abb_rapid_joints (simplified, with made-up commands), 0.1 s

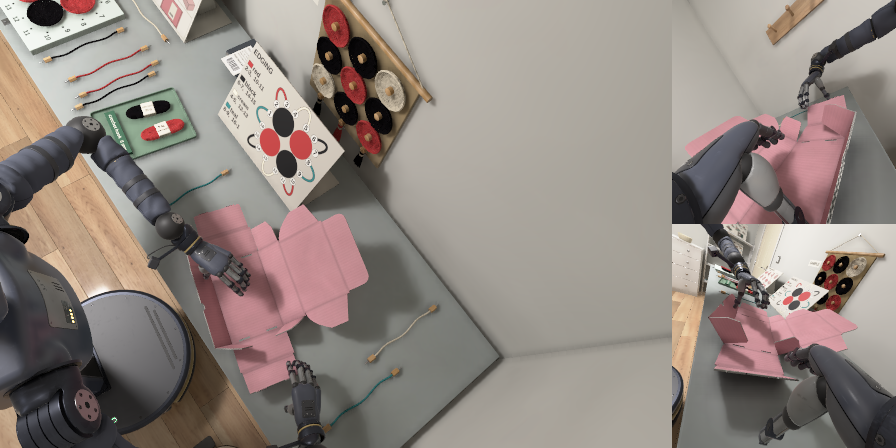R joints 14 50 -1 74 106 -86 -68, 472 -388 865, -5 40 -91, 50 80 33, 96, tips 15 -12 123, 21 106 124, 4 106 125, -12 107 121, -27 101 104. L joints 55 37 -91 110 8 -15 60, 447 -69 876, 14 -54 -83, -47 70 -54, 96, tips 15 29 115, 21 -102 126, 4 -101 125, -12 -102 122, -28 -101 104. Torso joints 703. Camera 382 -348 2169, 31 21 -93, 85 -49 17
T_ROB_R: MoveAbsJ [14.2,50.5,-1.3,73.6,106.4,-85.8,-67.8], v10, fine, tool0;
T_ROB_R: g_MoveTo 96.0;
T_ROB_R: Set_thumb [14.7,-11.9,123.1];
T_ROB_R: Set_index [21.0,105.9,123.9];
T_ROB_R: Set_middle [3.9,106.2,125.3];
T_ROB_R: Set_ring [-12.4,107.1,121.3];
T_ROB_R: Set_little [-27.4,101.3,103.9];
T_ROB_L: MoveAbsJ [55.2,36.9,-91.0,110.0,7.9,-14.5,60.4], v10, fine, tool0;
T_ROB_L: g_MoveTo 96.0;
T_ROB_L: Set_thumb [15.3,29.4,114.6];
T_ROB_L: Set_index [21.0,-101.5,125.6];
T_ROB_L: Set_middle [3.8,-101.4,125.2];
T_ROB_L: Set_ring [-12.5,-101.9,121.8];
T_ROB_L: Set_little [-28.4,-101.3,104.0];
Set_torso [703.3];

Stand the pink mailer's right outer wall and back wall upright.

T_ROB_R: MoveAbsJ [14.3,48.0,0.7,68.4,109.3,-84.1,-64.7], v300, fine, tool0;
T_ROB_R: Set_thumb [15.2,-11.7,123.4];
T_ROB_R: Set_index [20.9,105.2,124.4];
T_ROB_R: Set_middle [3.8,106.4,125.3];
T_ROB_R: Set_ring [-12.4,107.2,121.2];
T_ROB_R: Set_little [-28.0,104.3,102.0];
T_ROB_L: MoveAbsJ [52.0,34.3,-86.0,116.2,9.1,-33.4,64.7], v300, fine, tool0;
T_ROB_L: Set_thumb [15.8,10.1,123.7];
T_ROB_L: Set_index [20.9,-100.7,125.6];
T_ROB_L: Set_middle [3.8,-101.4,125.3];
T_ROB_L: Set_ring [-12.4,-101.9,121.7];
T_ROB_L: Set_little [-28.4,-101.5,104.3];
